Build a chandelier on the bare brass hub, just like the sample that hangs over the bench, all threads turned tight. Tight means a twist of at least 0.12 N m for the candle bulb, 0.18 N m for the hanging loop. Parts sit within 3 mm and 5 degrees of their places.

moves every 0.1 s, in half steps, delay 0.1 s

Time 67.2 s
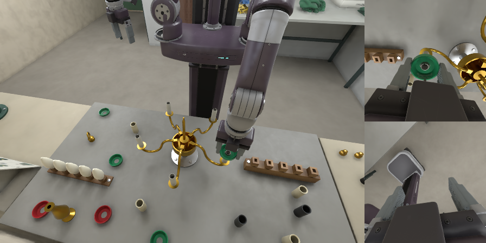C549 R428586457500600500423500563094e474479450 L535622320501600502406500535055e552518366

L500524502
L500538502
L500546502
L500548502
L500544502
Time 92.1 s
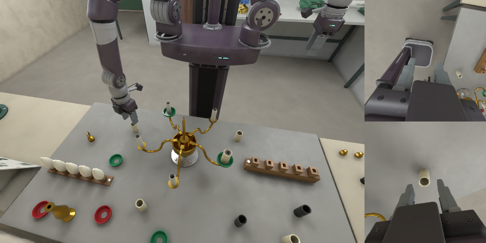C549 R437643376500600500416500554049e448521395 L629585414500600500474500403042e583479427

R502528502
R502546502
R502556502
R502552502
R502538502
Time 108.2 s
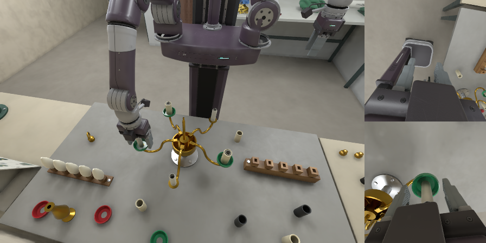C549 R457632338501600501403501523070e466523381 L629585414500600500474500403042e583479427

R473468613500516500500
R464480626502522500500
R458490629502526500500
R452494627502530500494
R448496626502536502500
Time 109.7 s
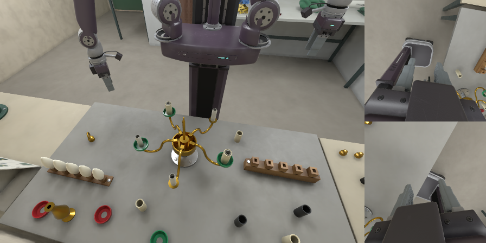C549 R408623415501600499459501591055e432505428 L629585414500600500474500403042e583479427

R370506543502522504500
R369508535502518504500
R372512529502516502500
R384514522502512502500
R407518515500508504500
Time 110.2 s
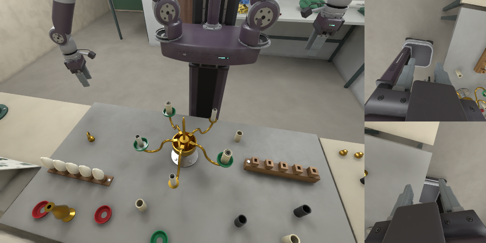C549 R375624426501600500480501598055e417517436 L629585414500600500474500403042e583479427

R438520508
R468516503
hold
hold
hold
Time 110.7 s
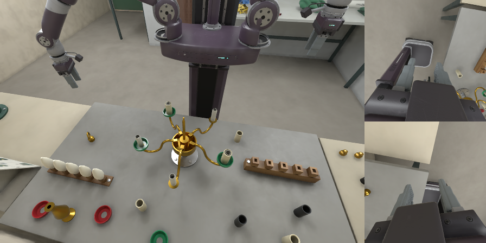C549 R358628429500600500484500599055e410528438 L629585414500600500474500403042e583479427

R500502500
B500499503
B501496510
B503491520
B504487532
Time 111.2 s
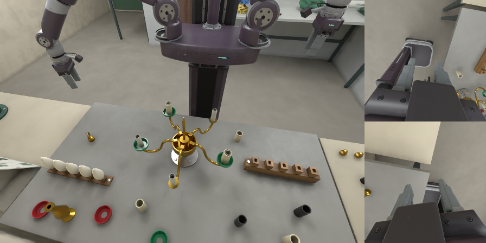C549 R358628427500600500483500599055e410528436 L629585416500600500475500403042e583479427

B505483543
B507479552
B508475561
B509472568
B510470574
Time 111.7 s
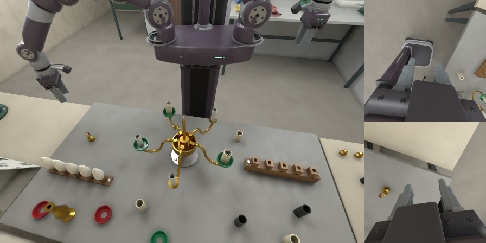C549 R354628398500600500467500595055e405528415 L624585430500600500491500400042e576479435

B511468579
B511467582
B512466583
B512467582
B511468580
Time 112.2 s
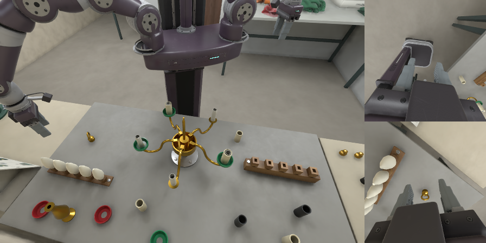C549 R360628347500600500442500582055e403528378 L609585454500600500520500402042e563479445

B510469577
B510471571
B509474564
B507477557
B506481548
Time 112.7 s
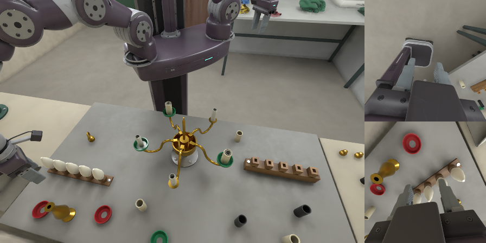C549 R378628302500600500423500563055e412528344 L590585471500600500545500411042e548479450

B505485537
B503489526
B502494515
hold
hold
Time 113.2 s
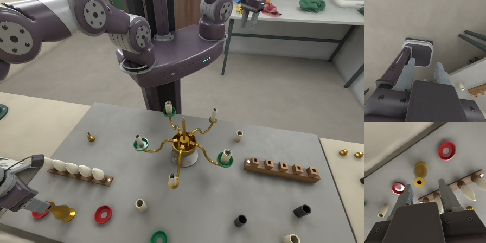C549 R391628283500600500415500553055e419528329 L580585477500600500556500417042e541479452

hold
hold
hold
hold
hold
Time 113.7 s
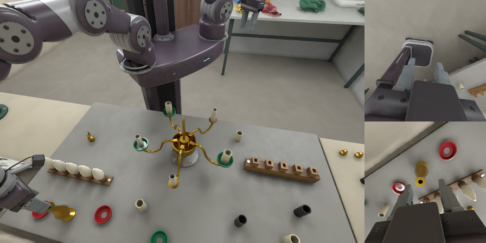C549 R391628283500600500415500553055e419528329 L580585477500600500556500417042e541479451

hold
R504502502
R506506501
R508512499500498500500
R508514499
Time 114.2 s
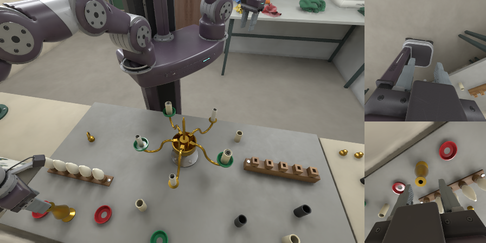C549 R391628283500600500415500553055e419528329 L580585477500600500556500417042e541479451

hold
hold
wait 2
R502502502
R504502502
hold
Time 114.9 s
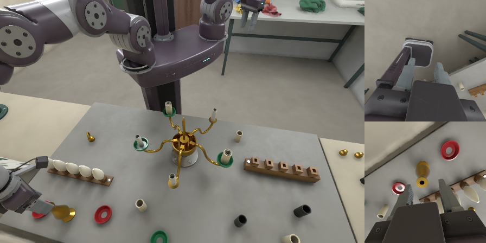C549 R392630283500600500415500553055e419529328 L580585477500600500556500417042e541479451

hold
hold
R506514497
R509530493
R509550493
R504562496
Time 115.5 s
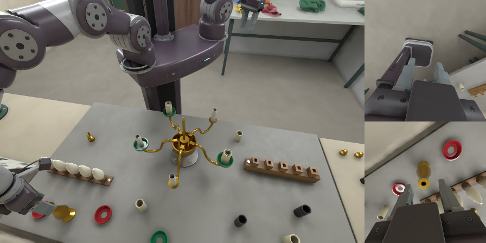C549 R393633282500600500415500553055e420531327 L580585477500600500556500417042e541479451

R502558500
R502542502
R500522502
hold
hold
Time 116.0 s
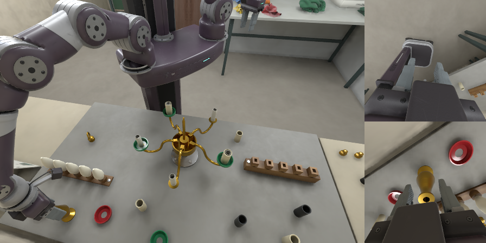C549 R394645282500600500415500553055e419541325 L580585477500600500556500417042e541479451

hold
R502502500500500500460
R502502500500500500460
R502500502500500500463
hold
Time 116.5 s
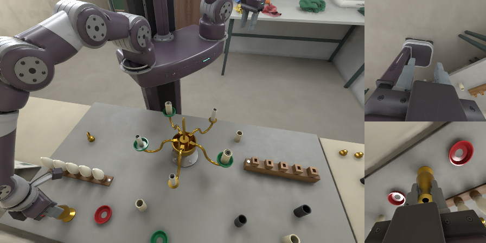C549 R394645282500600500415500553027e419541325 L580585477500600500556500417042e541479451

R500498502
R502488502500498500500
R506472503500496500500
R525450512500492500500
R546432522500486500500
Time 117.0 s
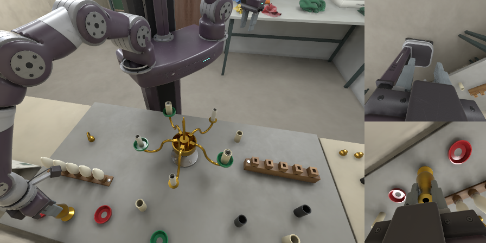C549 R395642282500600500414500551027e419538326 L580585477500600500556500417042e541479451

R568422534500480500500
R583420542502474500500
R591422547502470500500
R593426547502468498500
R595430547502466498500
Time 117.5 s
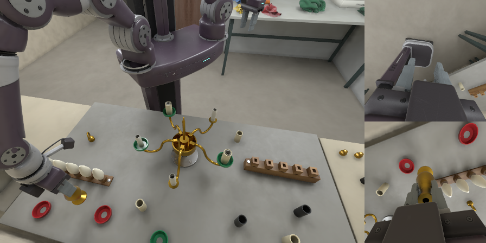C549 R414622292499600499405499532027e431515332 L580585477500600500556500417042e541479451

R597432549504464498500
R597434549502464500500
R599436551502462500500
R599438551502462498500
R601438550502462498500
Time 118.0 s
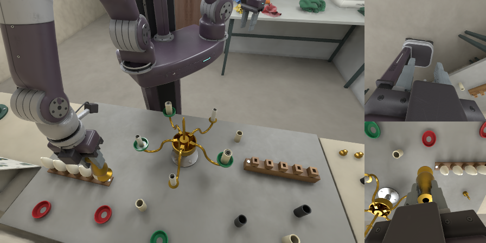C549 R436606303499600499400499504027e447496345 L580585477500600500556500417042e541479451

R601442550502462498500
R601444550502460498500
R603446550502462498500
R604448552502464498500
R606450552502464498500e526468560 Le498500498
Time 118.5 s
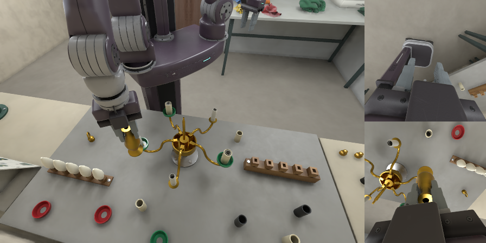C549 R465589318499600499406499467027e460484363 L580585477500600500556500417042e541479451

R606452552502466498500e521468550 Le498502498
R605456550502468498500
R605460550502472498500
R599468547502476498500
R587478542502480498500
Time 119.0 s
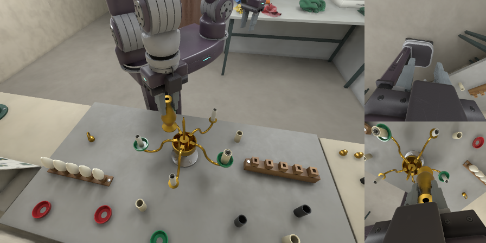C549 R492578331498600499419498442027e465478377 L581585478500600500556500417042e541479451

R561494530502486498500
R538506516502492498500
R517508506
hold
hold
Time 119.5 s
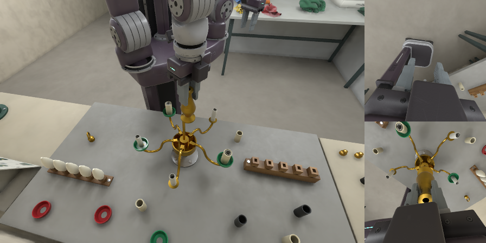C549 R504577337499600500424499435027e468478378 L581585478500600500556500417042e541479451

hold
hold
hold
R498502498
hold
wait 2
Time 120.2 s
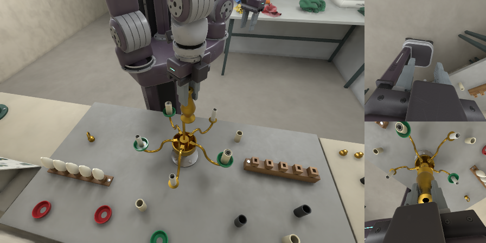C549 R503577337499600500424500435027e468478378 L581585478500600500556500417042e541479451

R493506509
R488512519502500500500
R484518526e497490506 Le498500498
R484522526
R489520515
R495516507
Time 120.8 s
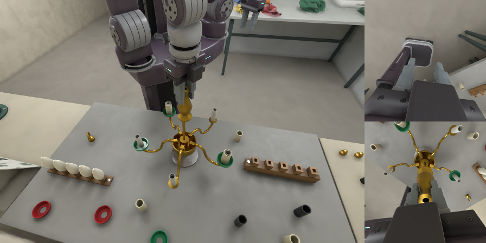C549 R501580341500600500424500435027e468476379 L581585478500600500556500417042e541479451

R498510500
R500510500
R500510500
R498508500
hold
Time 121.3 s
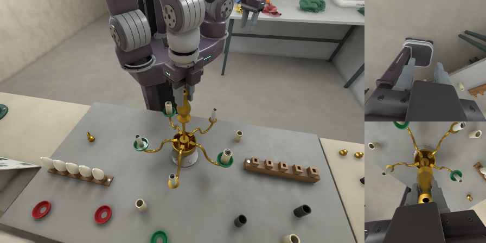C549 R500583342499600501424500435027e469477378 L581585478500600500556500417042e541479451

hold
R500502500
hold
R500504500
R500514500
R498528500
